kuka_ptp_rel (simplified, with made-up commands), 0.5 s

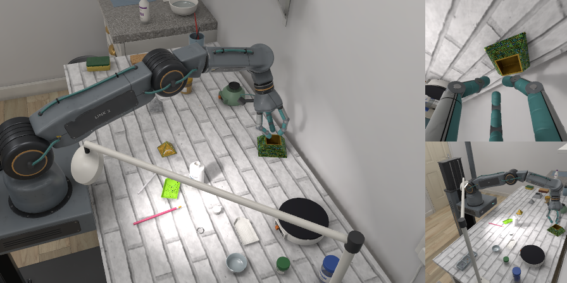R joints -10 69 36 -45 80 -21, 789 46 96, 19 -31 -93, 95 28 10, 26, tips 0 -21 147, 18 11 146, -18 10 147. Torso joints 453. Camera 211 -840 1003, 28 68 -68, 94 -35 4

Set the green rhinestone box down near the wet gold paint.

PTP_REL {A1 0.73, A2 4.51, A3 -2.24, A4 0.62, A5 -2.70, A6 1.64}
GRIP(26.2)
